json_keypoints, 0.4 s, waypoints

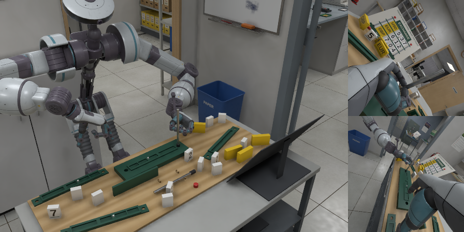R 552 -234 183, 0 0 -100, 32 95 0, 82, tips 22 -13 152, 22 125 154, 9 54 93. L 639 134 124, 47 -88 -2, -87 -47 12, 0, tips 24 -46 132, 27 -72 135, 9 -55 79. Base. Camera 1683 -665 988, -69 52 -51, 60 80 0
{"right": {"points": [552.0, -233.6, 302.8, 536.0, -281.7, 182.7, 568.5, -185.4, 182.9], "thumb": [21.6, -12.8, 152.2], "index": [21.9, 124.6, 154.1], "middle": [8.5, 54.0, 93.5]}, "left": {"points": [582.3, 239.7, 125.9, 630.2, 129.2, 124.9, 647.6, 138.6, 122.5], "thumb": [24.0, -46.4, 132.4], "index": [27.0, -72.1, 134.5], "middle": [8.5, -55.0, 79.2]}, "base": [0.0, 0.0, 0.000]}

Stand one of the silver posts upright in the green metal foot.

{"right": {"points": [584.7, -205.3, 291.9, 580.9, -244.5, 172.2, 588.9, -167.9, 171.6], "thumb": [20.8, 4.5, 153.6], "index": [21.0, 105.8, 154.7], "middle": [8.6, 54.0, 93.2]}, "left": {"points": [583.0, 240.6, 115.5, 630.8, 130.1, 114.6, 648.3, 139.5, 112.2], "thumb": [24.0, -45.3, 132.5], "index": [27.0, -73.2, 134.6], "middle": [8.5, -55.1, 79.1]}}
